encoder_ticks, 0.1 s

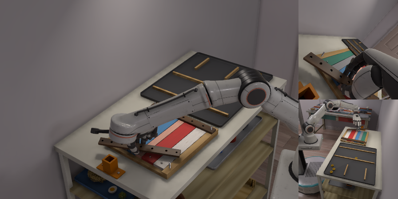R joints -31 44 64 -84 119 80, 679 173 64, 3 -21 -98, 10 -97 21, 25, tips 21 44 176, 33 90 177, 9 90 177, -14 59 80, -31 59 73. Torso joints 378. Base. Camera 121 1349 1132, 33 -77 -55, -93 -37 -4
1690,2545,2773,1093,3403,2958,25,21,44,176,33,90,177,9,90,177,-14,59,80,-31,59,73,378,0,0,2048

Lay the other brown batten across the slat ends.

1710,2510,2790,1165,3355,2961,10,22,56,173,32,84,176,9,86,175,-15,61,80,-31,60,72,379,0,0,2048
